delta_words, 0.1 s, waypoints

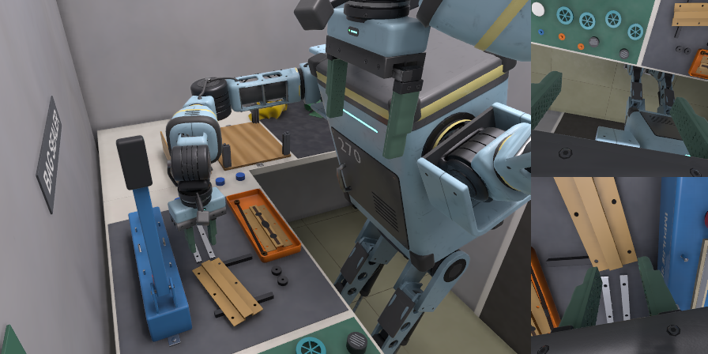R -150 578 659, 0 100 1, -86 1 -52, 38. L 110 186 416, 0 100 0, -37 0 93, 110. Base. Camera 1529, -1 53 85, 100 1 0

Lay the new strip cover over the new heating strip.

R right 38 down 14 near 32 ccw 2 L right 0 tipaway 0 B500501500
